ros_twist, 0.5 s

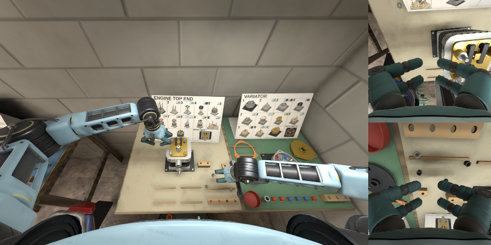R 294 -215 878, 13 1 -99, -4 100 0, 26, tips 19 -21 109, 19 21 109, -19 22 109, -19 -22 109. L 417 120 1007, -1 0 -100, -9 -100 0, 22, tips 19 19 109, 19 -19 109, -19 -19 109, -19 19 109. Base. Head 0 52. Camera 129 -1 1526, 62 0 -79, 0 -100 0

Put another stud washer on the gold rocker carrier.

right_twist: {linear: {x: -0.027, y: -0.031, z: -0.082}, angular: {x: 0.01, y: -0.04, z: 0.00}}
right_gripper: {position: 0.026}
right_thumb: {thumb_x: 0.000, thumb_y: 0.000, thumb_z: 0.000}
right_index: {index_x: 0.000, index_y: 0.000, index_z: 0.000}
right_middle: {middle_x: 0.000, middle_y: 0.000, middle_z: 0.000}
right_ring: {ring_x: 0.000, ring_y: 0.000, ring_z: 0.000}
left_twist: {linear: {x: 0.001, y: 0.000, z: 0.000}, angular: {x: 0.00, y: 0.00, z: 0.00}}
left_gripper: {position: 0.022}
left_thumb: {thumb_x: 0.000, thumb_y: 0.000, thumb_z: 0.000}
left_index: {index_x: 0.000, index_y: 0.000, index_z: 0.000}
left_middle: {middle_x: 0.000, middle_y: 0.000, middle_z: 0.000}
left_ring: {ring_x: 0.000, ring_y: 0.000, ring_z: 0.000}
cmd_vel: {linear: {x: 0.000, y: 0.000}, angular: {z: 0.000}}
head: {pan: 0.00, tilt: 0.00}
